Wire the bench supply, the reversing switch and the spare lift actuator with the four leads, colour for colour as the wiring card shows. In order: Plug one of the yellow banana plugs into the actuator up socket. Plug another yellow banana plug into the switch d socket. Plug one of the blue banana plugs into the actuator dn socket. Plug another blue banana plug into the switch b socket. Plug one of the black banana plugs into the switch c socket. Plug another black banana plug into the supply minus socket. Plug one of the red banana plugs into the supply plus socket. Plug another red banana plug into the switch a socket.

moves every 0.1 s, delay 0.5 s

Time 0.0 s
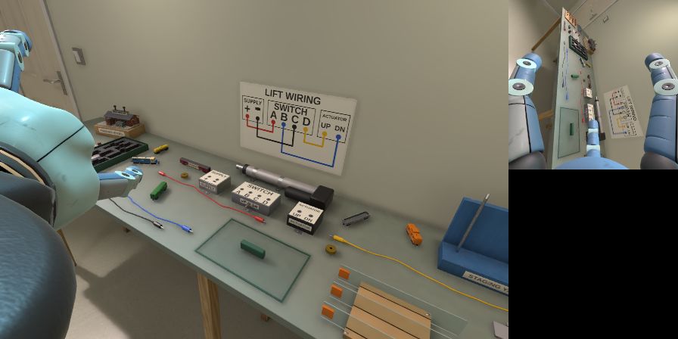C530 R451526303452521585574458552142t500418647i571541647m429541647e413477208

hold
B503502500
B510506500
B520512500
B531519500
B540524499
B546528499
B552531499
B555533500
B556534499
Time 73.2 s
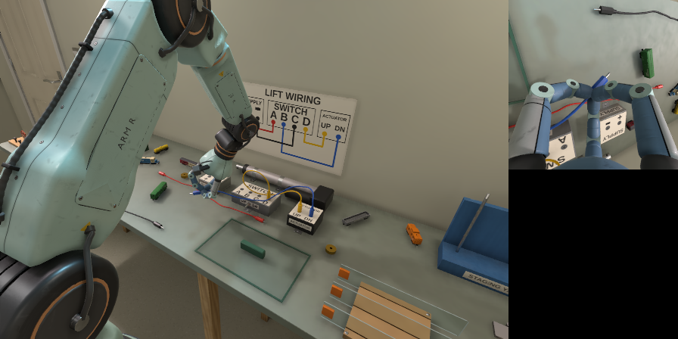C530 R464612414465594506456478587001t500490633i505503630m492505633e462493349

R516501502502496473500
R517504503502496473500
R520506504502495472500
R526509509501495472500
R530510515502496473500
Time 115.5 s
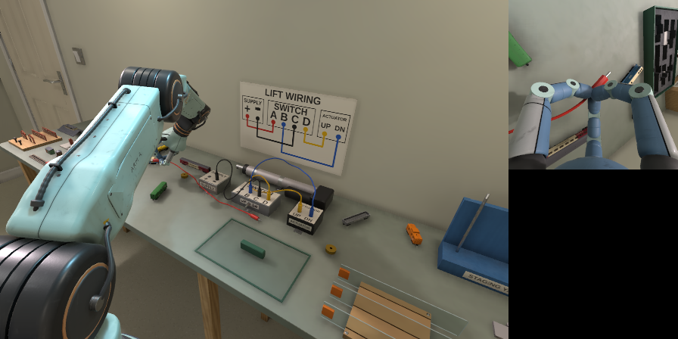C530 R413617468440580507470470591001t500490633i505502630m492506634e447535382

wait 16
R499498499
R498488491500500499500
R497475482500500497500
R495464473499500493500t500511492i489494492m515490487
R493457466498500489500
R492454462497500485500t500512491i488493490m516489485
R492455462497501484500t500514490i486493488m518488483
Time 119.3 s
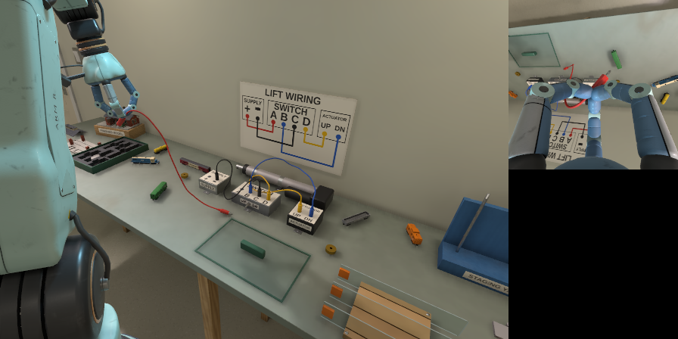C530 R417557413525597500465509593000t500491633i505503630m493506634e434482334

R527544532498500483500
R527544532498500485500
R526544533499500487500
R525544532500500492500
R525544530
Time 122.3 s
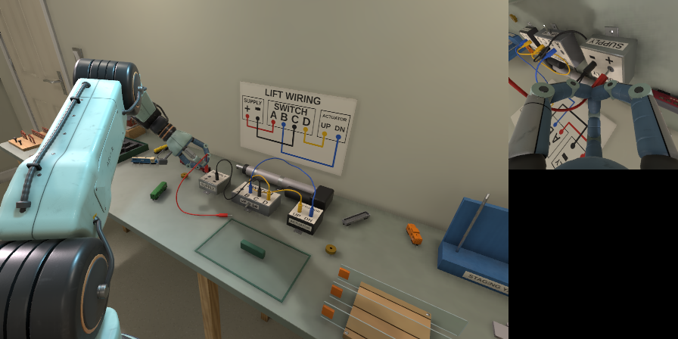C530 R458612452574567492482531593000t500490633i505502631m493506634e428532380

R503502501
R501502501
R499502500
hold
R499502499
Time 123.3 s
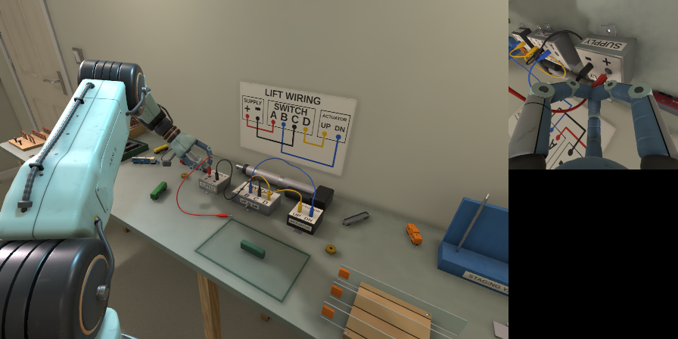C530 R460614453572569493481529594000t500490633i505502631m493506634e429532380

R500502500
R500504500
R500506501
R499508501
R500507500
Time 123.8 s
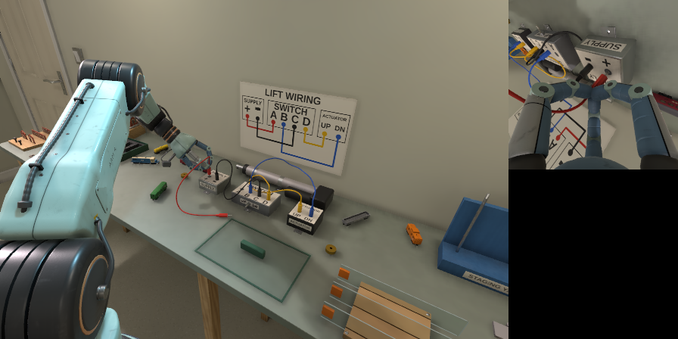C530 R460615453572569493481529594000t500490633i505502631m493506634e429532380

R500508499
R501509500
R501509500
R501510500
R501510500
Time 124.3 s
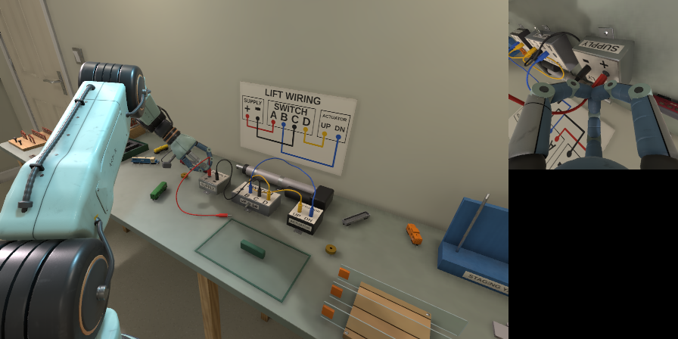C530 R459616453572569493481529594000t500491633i505502631m493506634e429534381

R501510500
R501512500
R501514500
R501501501
hold
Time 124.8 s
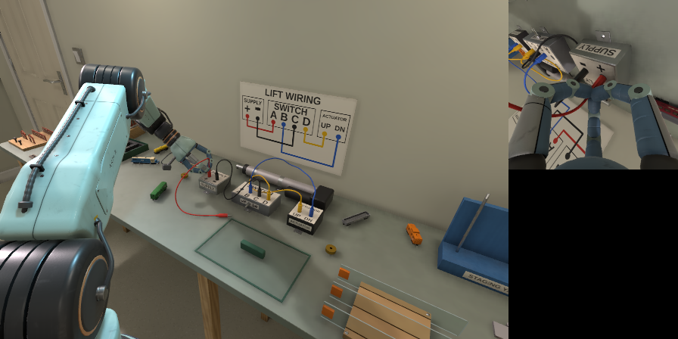C530 R459618453573569493481529594000t500490633i504502630m492506634e429535381

Rm520488481
hold
hold
hold
R501501500
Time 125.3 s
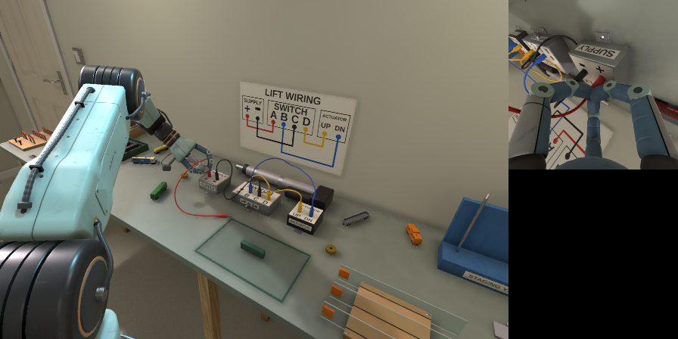C530 R459618453572569493481529594000t500490634i504502631m492506635e429534381

hold
R501499500
R501497500
R501496500t500509492i492495492m513491487
R499496500t500498497i503502498m500498494
R496494501t500490500i512507502m491503498
R490491502t500489501i512508502m490504499
R483488502t500491501i510506503
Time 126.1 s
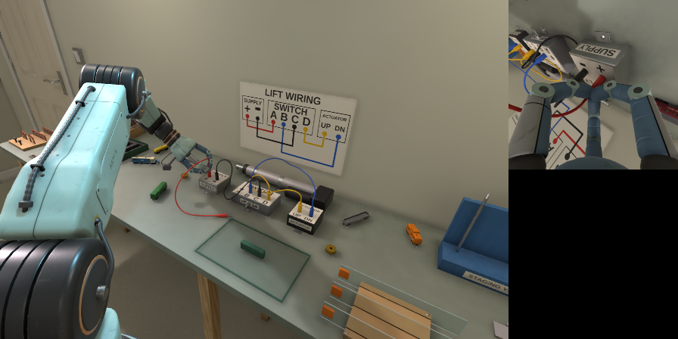C530 R459618453572569493481529594000t500490634i504502631m492506635e429534381

R477484502499499501500t500497500
R477479498497495501500
R480477492494489501500
R483476485486480501500
R485474481479473502500
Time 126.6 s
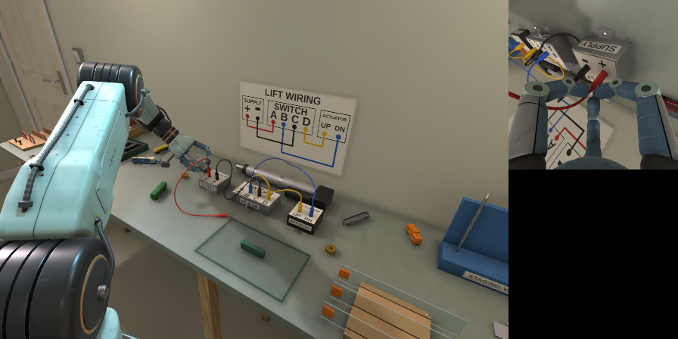C530 R457614453572569493481529594019t500481633i514508632m486509632e427533380

R488475479475470502500
R491479478475471501500
R493481476474471500500
R495483476474471500500
R497485475474471500500
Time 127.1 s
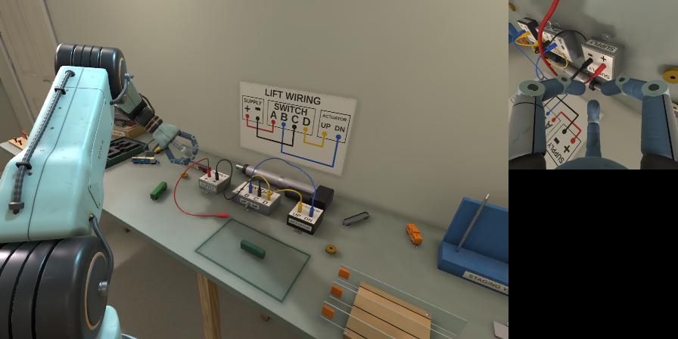C530 R446604450572569498465539585024t500480633i517510633m483510632e424523375

R499487474474471500500
R501490473474471500500
R504494473474471499500
R506498474474471499500
R508502474473470499500
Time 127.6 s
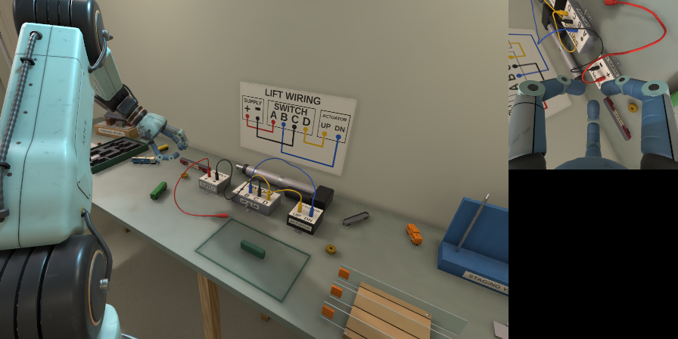C530 R442591437571570506431569521024t500480633i517510633m483510633e425502360

R510506475474471499500
R512510477474471499500
R514514480475471499500
R515518483475471499500
R515521485474470499500
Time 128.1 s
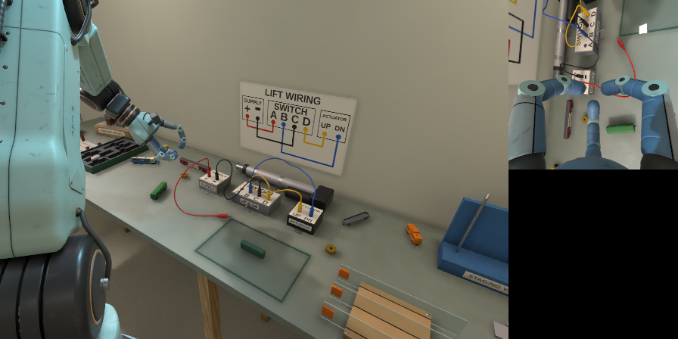C530 R444588423569572511442564450024t500480633i517510633m483510633e429491349

R516523487474470499500
R517526490475470500500
R518529493475470500500
R518533495474470500500
R518536498475472500500
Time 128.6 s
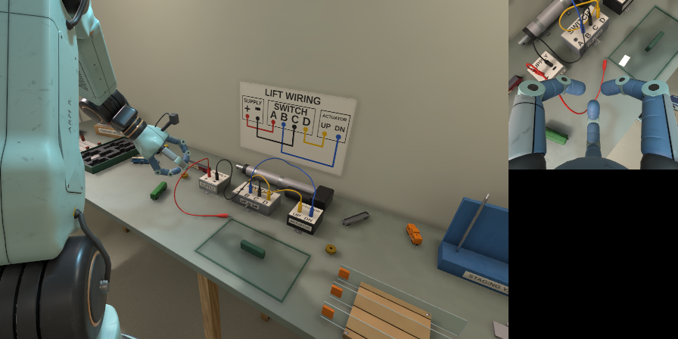C530 R452595412565575513486529405024t500480633i517510633m483510632e434488344

R516533501483483500500
R514528503490492500500
R507516502
R502505501
R500500500
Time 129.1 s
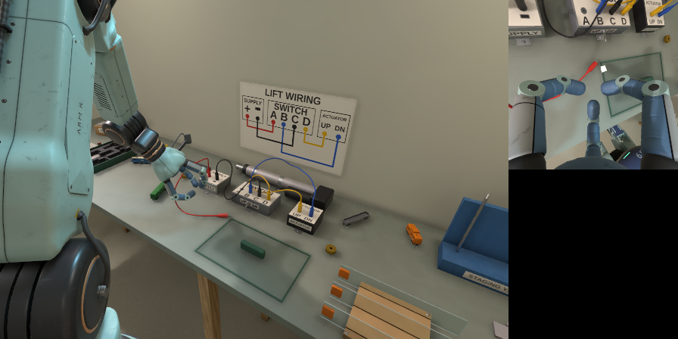C530 R460609408560579512536486408024t500480633i517510633m483510632e437491349

R500500500500500500500
R500500500
hold
R501500500
R508505501500501500500
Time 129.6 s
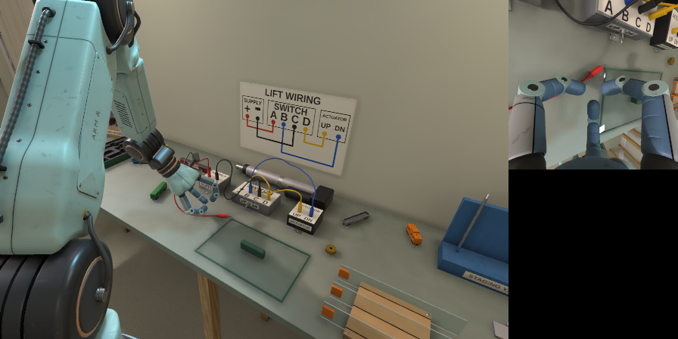C530 R466621409559580508551470419024t500480633i517510633m483510632e439498357

R515510503500503500500
R517517503500503500500
R515520503500502500500
R509518501
R505513500
R502508500
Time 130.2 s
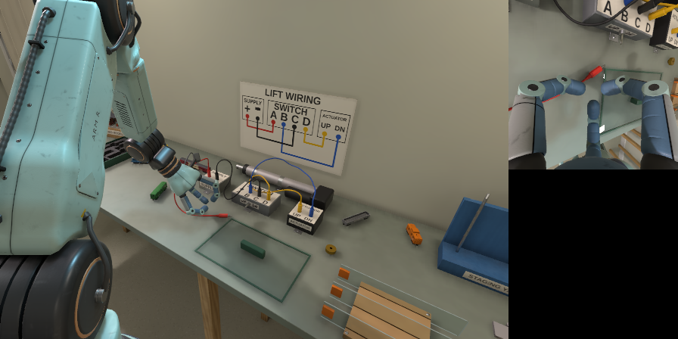C530 R468623409560580507550470419024t500480633i517510633m483510632e441499359

R501505501
R500503500
hold
hold
Rt500505500i496498500m504497500
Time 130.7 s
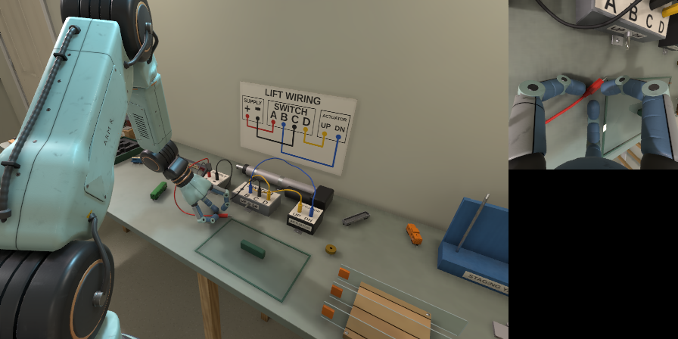C530 R474631410560580505547470417024t500480633i517510633m483510632e443505364

R500502500
Rt500505500i495498500m504497500
Rt500504500i495497500m504498500
Rt500504500i496497500m504498500
Rt500504500i496497500m504498500
Rt500504500i495497500m504497500
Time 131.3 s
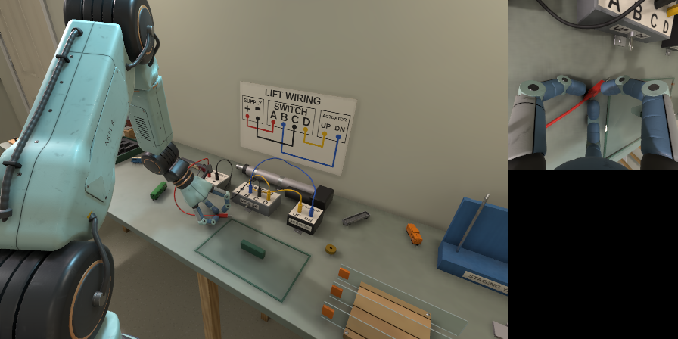C530 R474632410559580506548470417022t500481633i517510633m484510633e443505365

Rt500500499i499500499m501499499
Rt500503497i495498496m505497495
Ri496498497
Ri497498499m504497497
R500501500m505497497
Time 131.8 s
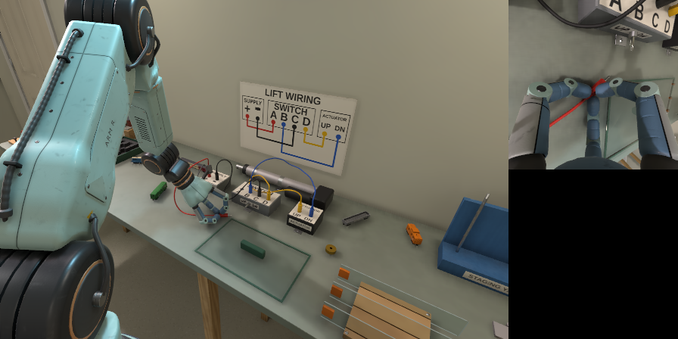C530 R474632410560580505548470417008t500489633i511506633m489506633e443506365

Rt500504497m506496496
Rt500505497i498499500m507495495
R500502500t500505496m507495494
Rt500506495i497498499m508494493
R501501500i496498499
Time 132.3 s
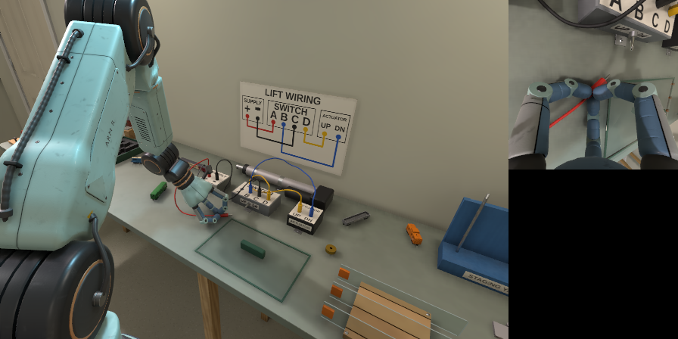C530 R474633410560580505548470417005t500489632i507504630m490506633e443506365

R501498500t500507494i495497498m509493492
R500493500
R500487500t500508494i495497498m510492491
R500482500t500508495i493496495m511493492
R500478500t500509495i492496495m511493491
R500475500i492495494
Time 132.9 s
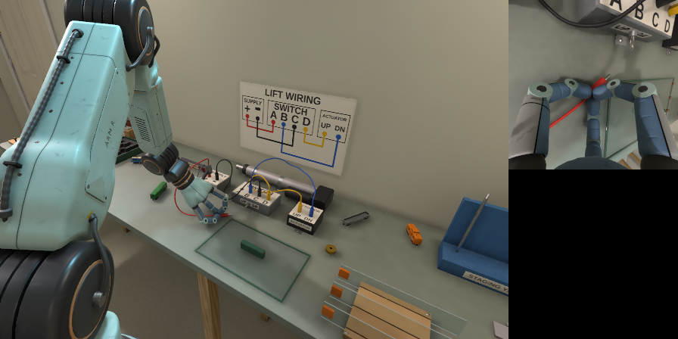C530 R474633410560580505548470417005t500489632i508504630m490506633e443505365

R500476500t500509494i492495494m512492490
R500481500
R500490500
hold
R500500500
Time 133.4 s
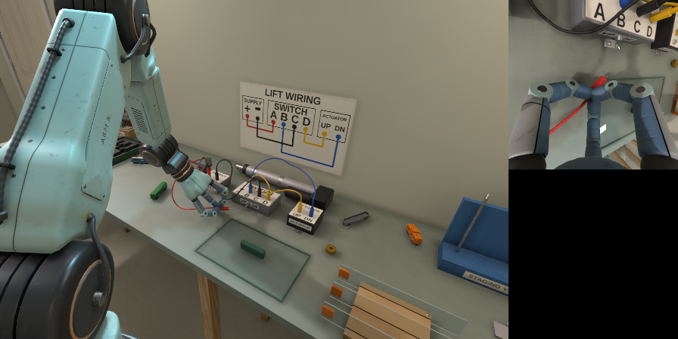C530 R474624410560580505548470417001t500490632i505503629m492506632e443499359

hold
hold
hold
R501495502506507499500
R502491505512515499500
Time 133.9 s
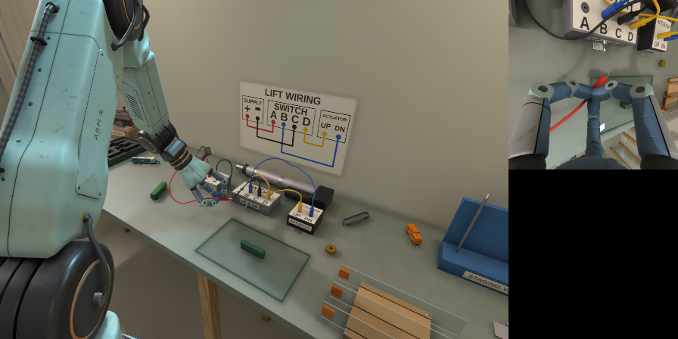C530 R474617410560580505548470417001t500490632i505503629m492506633e443496355

R503489506518523499500
R504490507522527498500
R504492508524529498500t500510493i491495493m513492489
R503493508525530498500t500511492i489494492m515491487
R503494508525529499500t500512491i488493490m516490485
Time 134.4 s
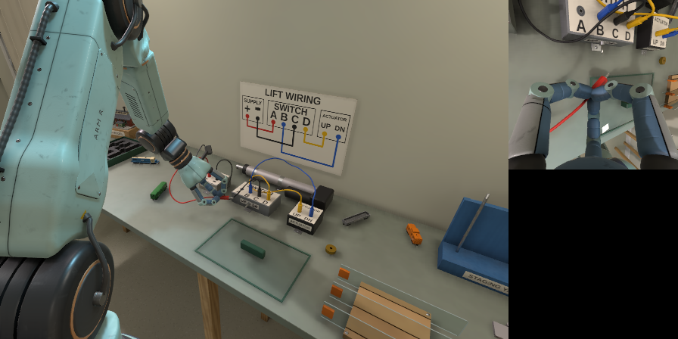C530 R474615411561579506538477410001t500490632i505503629m492506633e443495355

R503494508525528499500t500513491i487492490m517489485
R504495507526529499500
R504496507526528499500t500513490
R504496508527528499500
R503496509527528499500t500514489i486492488m518489483
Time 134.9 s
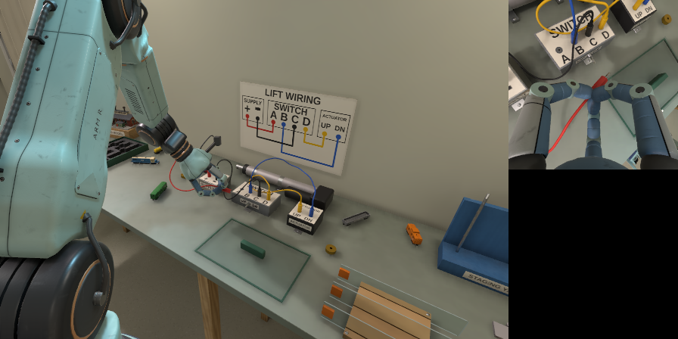C530 R476610415564576507486521403001t500491632i505503629m492506633e443495355

R503497508527528499500
R504498508527527499500
R504498508528527499500
R505498508528527500500
R505499509529527500500
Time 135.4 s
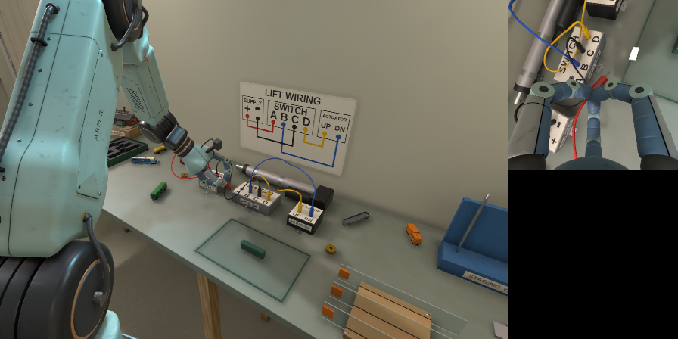C530 R478608419568573509446558439000t500491633i505503630m492506633e443496356

R505500509529526500500
R505501509528525500500
R506501510529526500500
R507503509530526500500
R509505509529524500500
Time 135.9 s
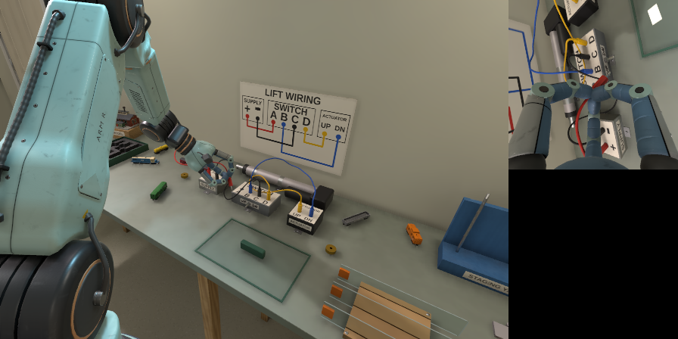C530 R481607424572569510431571515000t500491633i505503630m492506633e442499359

R511509509522517500500
R512512508513510500500
R508508504506505500500t500512491i488493491m516489486
Rt500510493i491494493m513491489
R500499500
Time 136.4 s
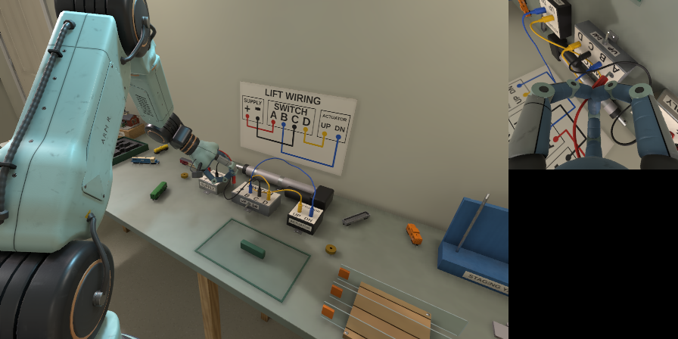C530 R484607429575565511448548571000t500491633i505503630m492506633e443502362

hold
hold
hold
hold
R500500500
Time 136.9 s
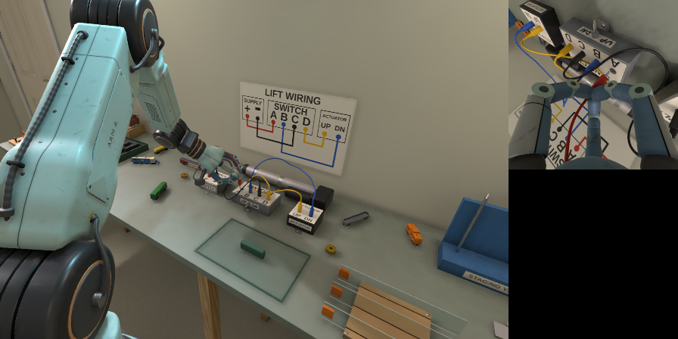C530 R488611431576564512459533585000t500491633i505503630m492506633e444506366

R501502502500500502500
R502503503500500503500
R502504504500500503500
R502504504500500503500
R503504503
R503503502500500501500
R502503501
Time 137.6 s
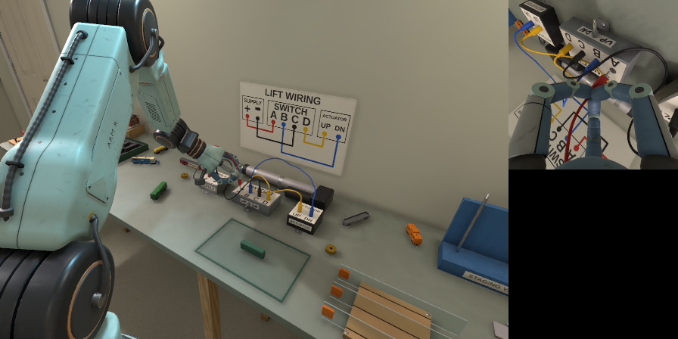C530 R488611432575565512458533585000t500491633i505503630m492506633e445506366

R502503501
R502503502
R502502502
R501502501
R500502500
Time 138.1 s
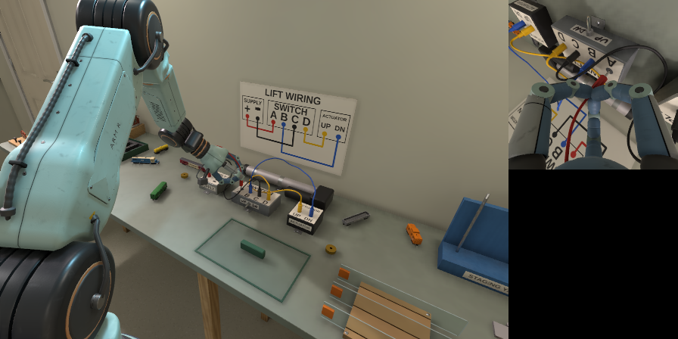C530 R489613434573567511457532585000t500491633i505503630m492506633e446507366

R499502499
hold
Rt500512491i489494491m515490487
Rt500513490i487493489m516489485
Rt500514489i486492488m518488483
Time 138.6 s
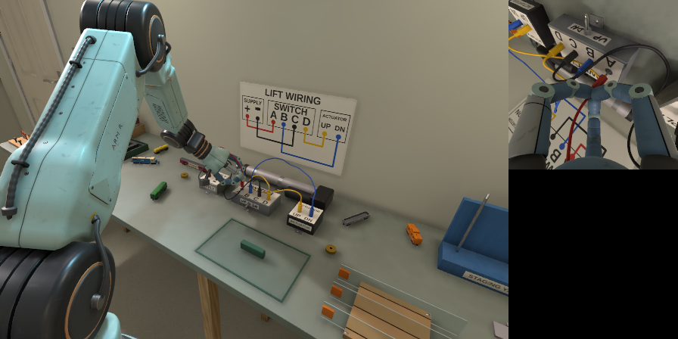C530 R490615434573568511457532585000t500491633i505503630m492506633e446509367

hold
R500501500
R500503500
R500505500
R500506500
R500507500
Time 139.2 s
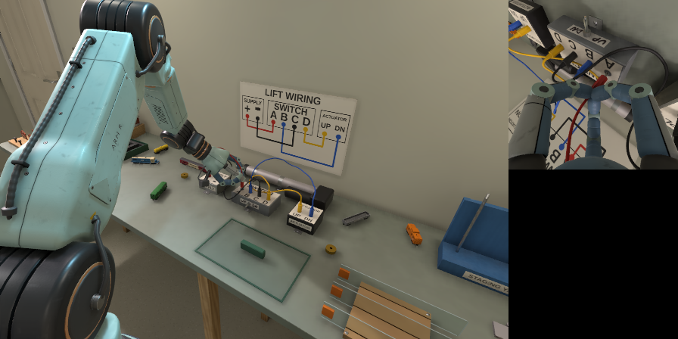C530 R490615434573567512457532585000t500491633i505503630m492506633e446509367

R500508500
R501508500
R501508501
R501508500
R501510500
R501511501
